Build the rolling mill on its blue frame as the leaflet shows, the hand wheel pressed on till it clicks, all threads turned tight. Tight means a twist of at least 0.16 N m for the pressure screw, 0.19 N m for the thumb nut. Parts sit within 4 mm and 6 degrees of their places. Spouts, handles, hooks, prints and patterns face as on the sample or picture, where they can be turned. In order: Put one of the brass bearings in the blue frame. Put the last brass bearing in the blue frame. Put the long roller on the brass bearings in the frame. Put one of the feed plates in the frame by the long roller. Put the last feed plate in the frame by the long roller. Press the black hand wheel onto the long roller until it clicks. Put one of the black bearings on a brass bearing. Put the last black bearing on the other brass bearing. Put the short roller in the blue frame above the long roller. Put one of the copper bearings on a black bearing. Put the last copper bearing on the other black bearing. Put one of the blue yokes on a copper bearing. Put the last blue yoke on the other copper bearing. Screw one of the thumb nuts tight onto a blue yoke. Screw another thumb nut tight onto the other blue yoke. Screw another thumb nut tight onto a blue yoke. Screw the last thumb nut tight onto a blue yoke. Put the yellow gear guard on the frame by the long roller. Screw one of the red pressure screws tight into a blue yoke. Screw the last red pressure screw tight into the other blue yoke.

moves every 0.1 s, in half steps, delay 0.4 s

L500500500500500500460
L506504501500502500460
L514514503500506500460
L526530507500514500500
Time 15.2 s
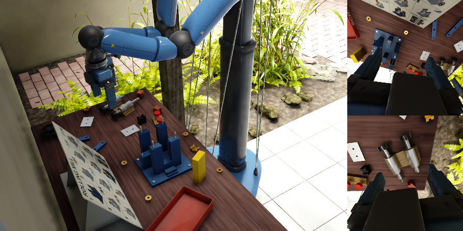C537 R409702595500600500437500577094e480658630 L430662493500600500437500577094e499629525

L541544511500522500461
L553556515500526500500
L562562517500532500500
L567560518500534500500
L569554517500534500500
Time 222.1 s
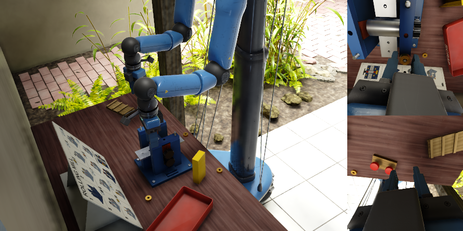C537 R446707570500600500426500568035e500661628 L467703482500600500538500407025e530661528

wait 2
L501500502500546500500
L501500502500592500500
L500500500500608500500
L502500499500610500500
L502500499500610500500
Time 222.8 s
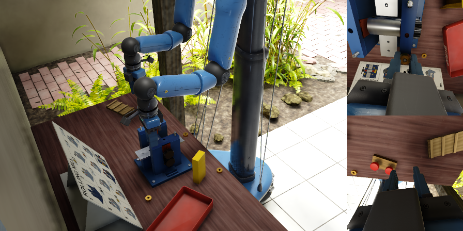C537 R446707570500600500426500568035e500661628 L467703481500600500535500406022e530661528

L502500499500610500500
L502500499500610500500
L502500499500610500500
L501500497500610500500
L499500498500610500500
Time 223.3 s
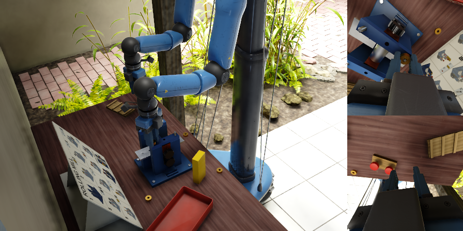C537 R446707570500600500426500568035e500661628 L467703482500600500438500422022e530661528

L499500498501608502500
L499500498501610502500
L499500498500610500500
L499500498498610501500
L499500498501610502500
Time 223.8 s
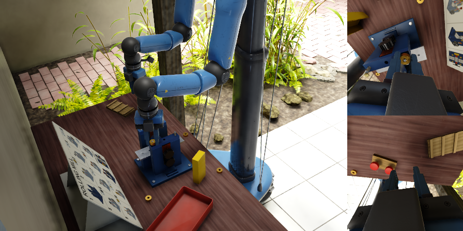C537 R447706570500600500426500568035e500661628 L467703482500600500401500514022e530661528

L499500498501610502500
L499500498501610502500
L497500499500610500500
L497500499498610501500
L497500499501610502500
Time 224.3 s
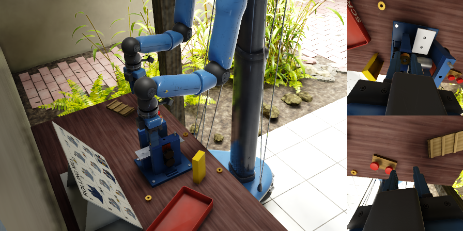C537 R447706570500600500426500568035e500661628 L468703482500600500462500593022e530661528

L497500499501610502500
L498500501501610502500
L498500501501610502500
L498500501501610502500
L498500501501610502500
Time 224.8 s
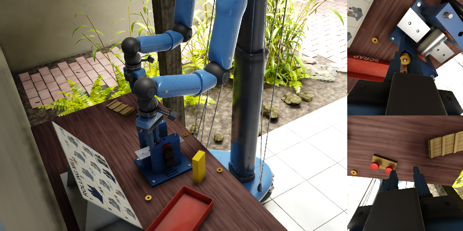C537 R447706570500600500426500568035e500661628 L468703481500600500561500579022e530661528

L498500501499604503510
L498500501501572502509
L499500503501536502500
L501500502500508500500
L502500499500486500500
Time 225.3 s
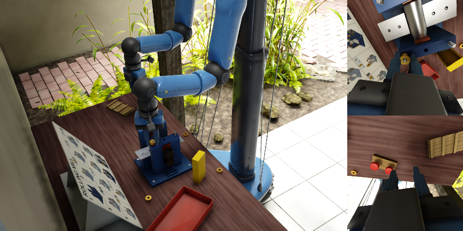C537 R446707570500600500426500568035e500661628 L467703481500600500599500488022e530661528

L500500500500446500500
L500500500500408500500
L500500500500394500500
L500500500500392500500
L500498500500390500500
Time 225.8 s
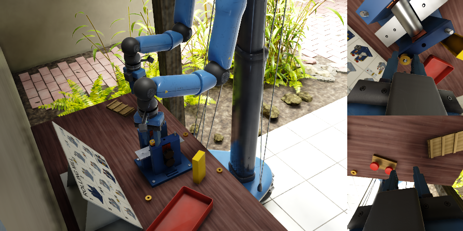C537 R446707570500600500426500568035e500661628 L467703481500600501596500473031e530661528

L500498500500390500500
L500500500500390500500
L500500500500390500500
L501500502500390500500
L501500502502390499500
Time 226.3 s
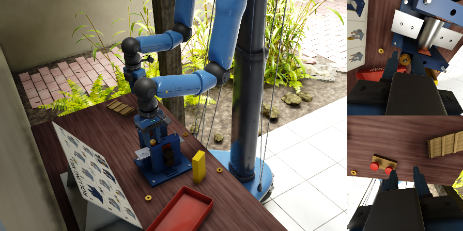C537 R446707570500600500426500568035e500661628 L467703481500600500574500567031e530661528

L500500500502390499500
L502498499500390500500
L502498499500390500500
L500500500500390500500
L500500500500392500500
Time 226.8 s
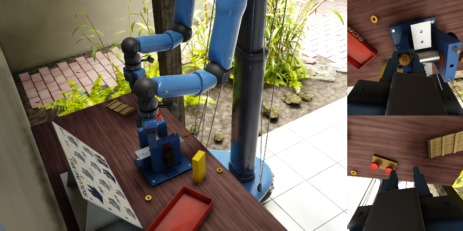C537 R446707570500600500426500568035e500661628 L467703482500600500479500598031e530661528

L500500500500392500500
L500500500502390499500
L500498500502390499500
L500498500500390500500
L500500500500390500500
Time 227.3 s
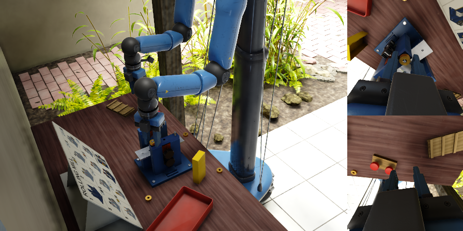C537 R446707570500600500426500568035e500661628 L467703481500600500405500532031e530661528

L501500502500390500500
L501500502500390500500
L500500500500390500500
L500500500500390500500
L500498500500390500500
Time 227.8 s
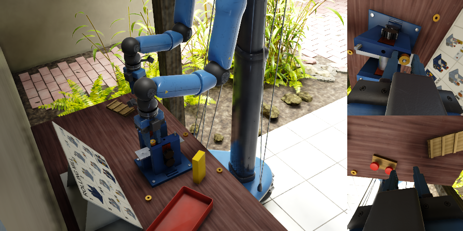C537 R446707570500600500426500568035e500661628 L467703481500600501425500434031e530661528

L500498500500398500494
L500500500500434500500
L500500500500472500500
hold
L501498502500500500494
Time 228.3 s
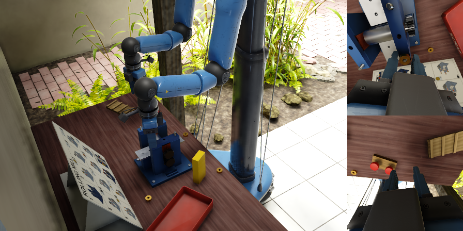C537 R446707570500600500426500568035e500661628 L467703481500600500519501402031e530661528

hold
hold
L500500500500500500494
hold
hold
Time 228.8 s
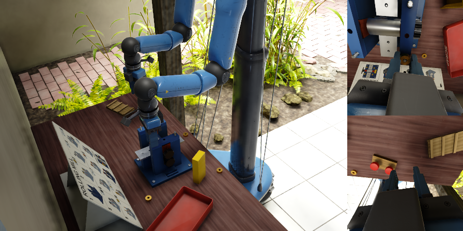C537 R446707570500600500426500568035e500661628 L467703481500600500539501408022e530661528

hold
L500500500500546500500
L500500500500592500500
L500500500500608500500
L500500500500610500500
L500500500500610500500
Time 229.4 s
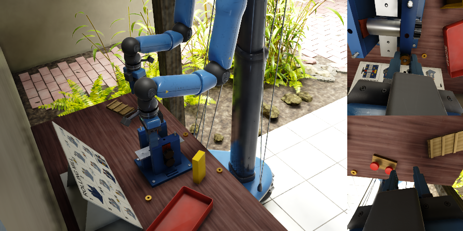C537 R446707570500600500426500568035e500661628 L467703481500600500539501408022e530661528

L500500500500610500500
L500500500500610500500
L500500500500610500500
L500500500500610500500
L499500498500610500500
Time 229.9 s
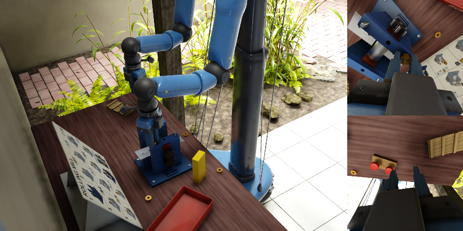C537 R446707570500600500426500568035e500661628 L467703482500600501447501415022e530661528

L499500498501610502500
L500500500501610502500
L499500498498610501500
L499500498498610501500
L499500498501610502500
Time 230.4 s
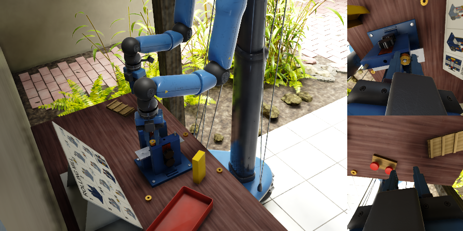C537 R447706570500600500426500568035e500661628 L467703482501600500400501503022e530661528

L499500498501610502500
L500500500500610500500
L500500500500610500500
L500500500500610500500
L500500500501610502500
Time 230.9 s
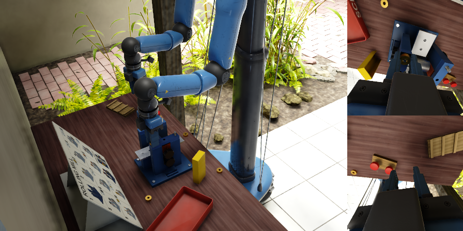C537 R447706570500600500426500568035e500661628 L467703482500600500453500588022e530661528

L500500500501610502500
L500500500500610500500
L500500500498608501500
L500500500498610501500
L500500500500610500500
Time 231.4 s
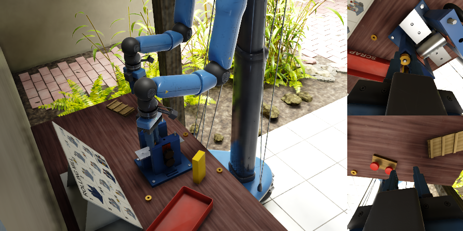C537 R446707570500600500426500568035e500661628 L467703481500600500552500585022e530661528

L500500500501604502510
L500500500501572502509
L500500500500536500500
L500500500500508500500
L500498500500486500500
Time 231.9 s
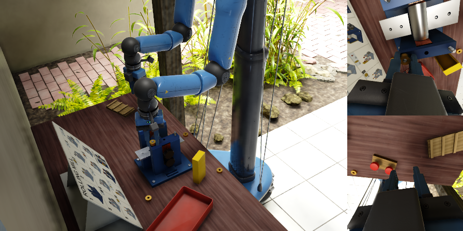C537 R446707570500600500426500568035e500661628 L467703481500600500600500498022e530661528

L500498500500446500500
L500500500500410500500
L500500500500394500500
L500500500500390500500
L500500500500390500500
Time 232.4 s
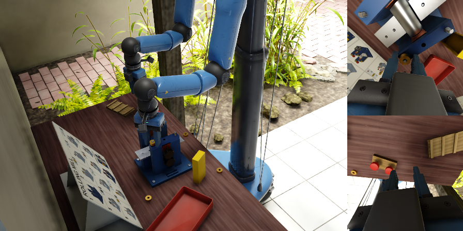C537 R446707570500600500426500568035e500661628 L467704481500600501595500468031e530661528

L501500502500390500500
L501498502500390500500
L500498500500390500500
L500500500502392499500
L500500500502390499500
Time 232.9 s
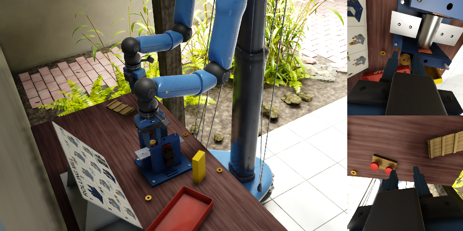C537 R446707570500600500426500568035e500661628 L467704481500600500581500559031e530661528

L500500500500390500500
L500500500500390500500
L500498500500390500500
L500498500500390500500
L500500500500392500500
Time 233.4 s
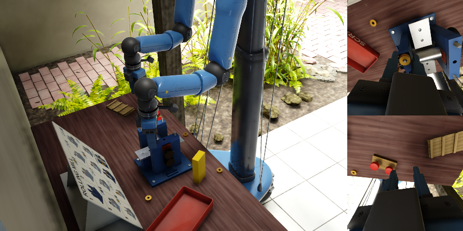C537 R446707570500600500426500568035e500661628 L467704481500600500489499599031e530661528

L500500500502390499500
L500500500502390499500
L500500500500390500500
L501498502500390500500
L501498502500390500500
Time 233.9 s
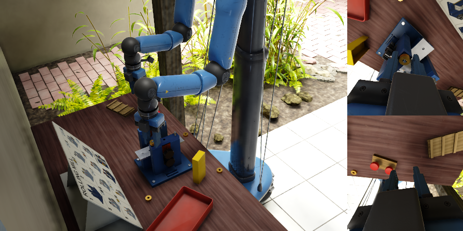C537 R446707570500600500426500568035e500661628 L467704481500600500409500541031e530661528

L500500500500392500500
L500500500500392500500
L500500500500390500500
L500500500500390500500
L500500500500390500500
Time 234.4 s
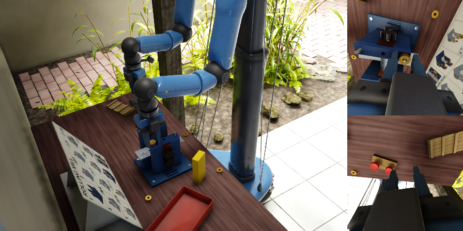C537 R446707570500600500426500568035e500661628 L467703481500600500419500442031e530661528

L501498502500398500494
L501498502500434500500
L500500500500472500500
hold
L500500500500498500494
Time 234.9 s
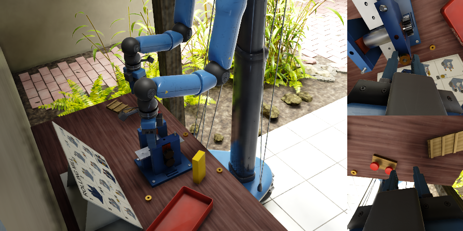C537 R446707570500600500426500568035e500661628 L467704481500600500509500400031e530661528

hold
hold
hold
L500498500500502500494
hold
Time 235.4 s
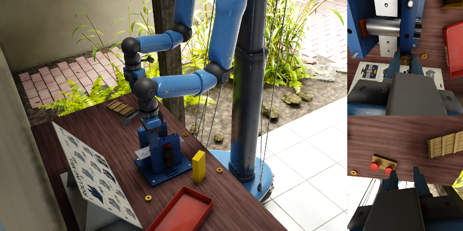C537 R446707570500600500426500568035e500661628 L467704481500600500539500408023e530661528

hold
L500498500500540500500
L500500500500580500500
L500500500500594500500
L500498500500594500500
L500498500500594500500
L500500500500596500500
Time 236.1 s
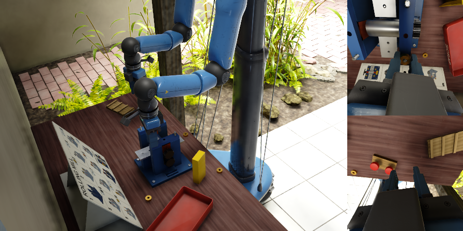C537 R446707570500600500426500568035e500661628 L467704481500600500527500404022e530661528

L500500500500596500500
L500500500500594500500
L500500500500596500500
L500500500500598500504
L499500498500598500500
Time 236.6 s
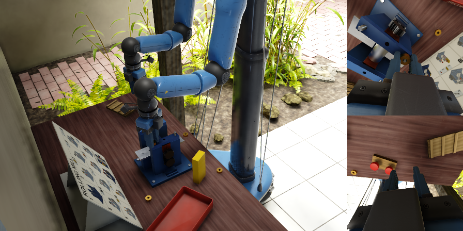C537 R446707570500600500426500568035e500661628 L467704482500600500442500419022e530661528

L499500498500590500504
L500500500500556500500
L500500500500522500500
hold
hold
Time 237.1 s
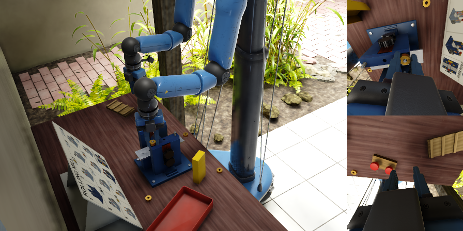C537 R447706570500600500426500568035e500661628 L467704482500600500400500495022e530661528

hold
hold
L500500500500500500510
L500500500500500500509
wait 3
L500498500
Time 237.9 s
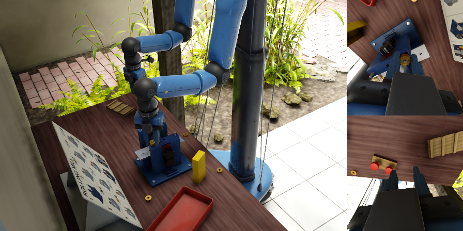C537 R446707570500600500426500568035e500661628 L467704481500600500402500519023e530661528

hold
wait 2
L500488500
L500476500500500500508
L499472496
L498478489
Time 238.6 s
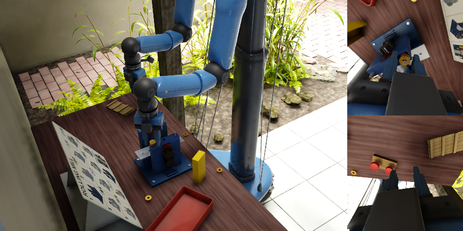C537 R446707570500600500426500568035e500661628 L467704481500600500402500519032e530661528

L494496473500496500500
L492516455500490500500
L487532437500486500500
L483544425500486500500
L484556422500486500500
